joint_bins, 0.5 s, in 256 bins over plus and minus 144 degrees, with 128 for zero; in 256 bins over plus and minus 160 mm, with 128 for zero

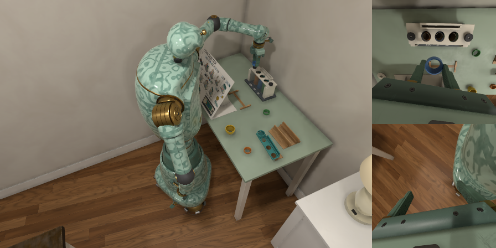R joints 25 26 -124 52 -120 30 -117, 22 -298 480, -41 -5 -91, 20 97 -15, 110. L joints 85 79 -82 97 120 -105 71, 430 484 994, 0 1 -100, 35 -94 0, 41. Torso joints 352. Base. Camera 331 -857 1956, -19 61 -77, 98 21 -8

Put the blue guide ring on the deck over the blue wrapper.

128 128 128 128 128 128 128 255 125 120 127 117 124 133 128 73 128 128 128 128
